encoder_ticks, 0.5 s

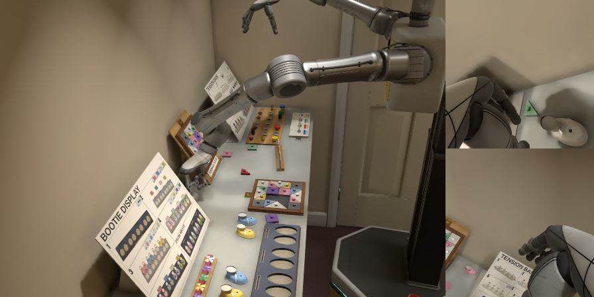R joints 103 43 -55 88 -109 98 -116, 624 -10 519, 5 0 -100, 100 0 5, 104, tips 9 -10 133, 25 112 135, 7 113 135, -11 113 131. L joints 85 51 -124 55 -103 46 -99, 743 493 67, -10 17 -98, -73 -68 -4, 14, tips 16 -30 122, 18 -73 124, 6 -46 80, -11 -43 71. Torso joints 769. Camera 194 1583 880, 32 -82 -47, -94 -33 -6
3217,2534,1420,3055,802,3165,723,104,9,-10,133,25,112,135,7,113,135,-11,113,131,3013,2629,633,2672,876,2571,916,14,16,-30,122,18,-73,124,6,-46,80,-11,-43,71,769

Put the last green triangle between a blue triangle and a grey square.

3218,2534,1420,3055,802,3166,723,104,9,-10,133,25,112,135,7,113,135,-11,113,131,2912,2579,723,2419,990,2504,657,14,17,-30,122,18,-72,124,6,-47,80,-11,-44,71,769
